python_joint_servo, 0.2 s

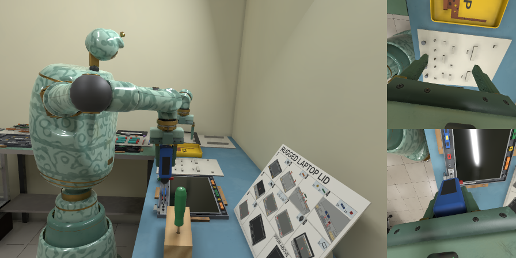R joints 117 53 -107 120 -113 99 -69, 430 -224 178, 1 0 -100, 97 25 1, 42. L joints 88 63 -79 117 -132 115 105, 438 297 144, 0 1 -100, 100 0 0, 97. Torso joints 287. Base. Camera 550 -1070 488, -4 98 -21, 100 5 7
right.servo_j([2.038, 0.918, -1.864, 2.098, -1.973, 1.722, -1.201])
right.gripper.move(0.042)
left.servo_j([1.541, 1.107, -1.381, 2.042, -2.304, 1.999, 1.838])
left.gripper.move(0.097)
torso.move(0.287)
base.move(0.000, 0.000, 0.000)

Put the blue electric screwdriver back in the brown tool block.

right.servo_j([2.039, 0.918, -1.863, 2.098, -1.972, 1.724, -1.201])
right.gripper.move(0.032)
left.servo_j([1.540, 1.107, -1.381, 2.042, -2.304, 1.998, 1.838])
